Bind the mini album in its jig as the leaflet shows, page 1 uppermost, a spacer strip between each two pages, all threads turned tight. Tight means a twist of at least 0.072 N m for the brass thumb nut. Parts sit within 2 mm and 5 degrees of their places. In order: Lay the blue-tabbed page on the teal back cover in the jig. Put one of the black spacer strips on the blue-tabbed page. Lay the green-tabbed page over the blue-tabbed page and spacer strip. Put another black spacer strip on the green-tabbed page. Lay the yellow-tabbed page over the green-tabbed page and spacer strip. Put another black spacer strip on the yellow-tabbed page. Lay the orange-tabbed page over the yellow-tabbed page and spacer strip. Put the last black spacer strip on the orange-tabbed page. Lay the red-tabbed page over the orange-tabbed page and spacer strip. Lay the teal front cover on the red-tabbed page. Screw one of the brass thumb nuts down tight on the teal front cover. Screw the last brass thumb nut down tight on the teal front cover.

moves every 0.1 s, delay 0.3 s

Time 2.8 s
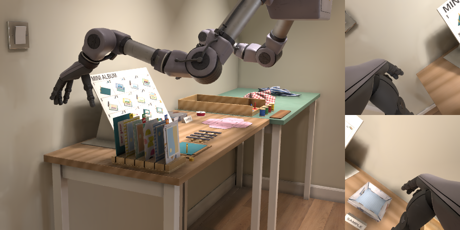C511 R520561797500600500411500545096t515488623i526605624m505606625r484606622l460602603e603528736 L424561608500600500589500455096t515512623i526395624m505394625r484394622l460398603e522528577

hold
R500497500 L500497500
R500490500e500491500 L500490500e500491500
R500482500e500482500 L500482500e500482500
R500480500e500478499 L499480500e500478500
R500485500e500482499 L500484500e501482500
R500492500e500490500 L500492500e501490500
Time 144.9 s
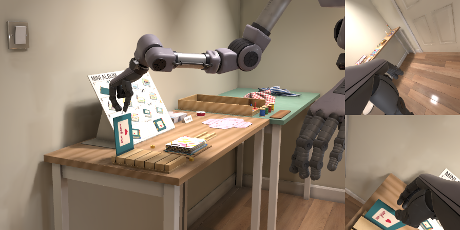C511 R458568620502600499411502546010t515534624i521559625m505559625r489540566l473538560e559523629 L559552419500600500588500548096t515512623i526395624m505394625r484394622l460398603e640520483

R501507500t500501500i500499500m500498500
Rt500504500i500496500m500495500
R500501500m500495500
Rt500504500i500495500m500494500
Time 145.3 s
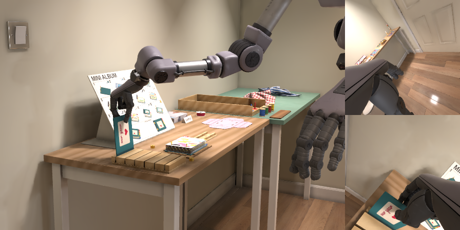C511 R459577620502600498411502546010t515534624i521559625m505559625r489540566l473538560e560524628 L559552419500600500588500548096t515512623i526395624m505394625r484394622l460398603e640520483

Rt500504500i500495500m500495500
Ri500495500m500498500
Rt500503499i500499499m500498498l500500499
Rt501509497i500498498m500496497r500500498l500500498
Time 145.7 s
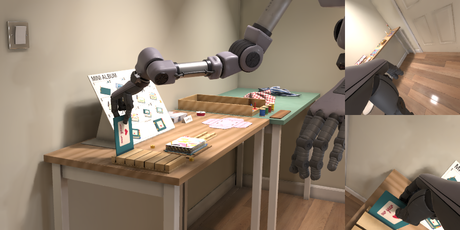C511 R459578620502600498411502546002t515538624i521555625m505555626r489540566l473538560e560524628 L559552419500600500588500548096t515512623i526395624m505394625r484394622l460398603e640520483

Rt501513495i500496497m500494496r500500497l500500497
hold
Ri500494498m500493497r500500497l500500498
Rr500500497l500500498
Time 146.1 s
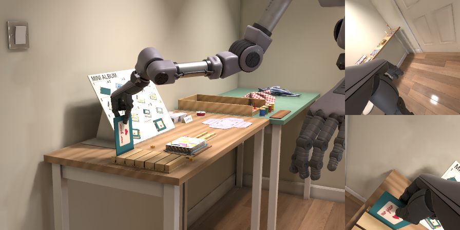C511 R459578620502600498411502546000t515538624i521553625m505553625r489540566l473538559e560524628 L559552419500600500588500548096t515512623i526395624m505394625r484394622l460398603e640520483

Rl500500498
R500499500t502511496r500500497l500500498
R500495500
R499489501r500501497l500501498
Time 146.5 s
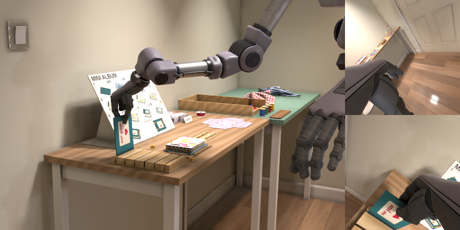C511 R459578620502600498411502546000t515540624i521553625m505553625r489540561l473538556e560524628 L559552419500600500588500548096t515512623i526395624m505394625r484394622l460398603e640520483

R500480505
R502474511
R508472522r500501498l500501498
R514476532
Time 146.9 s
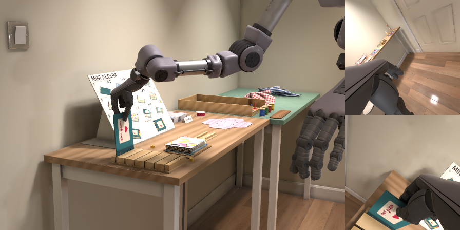C511 R459574620502600498411502546000t515539624i521553625m505553625r488541558l473539554e560524628 L559552419500600500588500548096t515512623i526395624m505394625r484394622l460398603e640520483

R520481542499500499500
R524485548498501498500
R525491547494502495500
R526497542490503491500
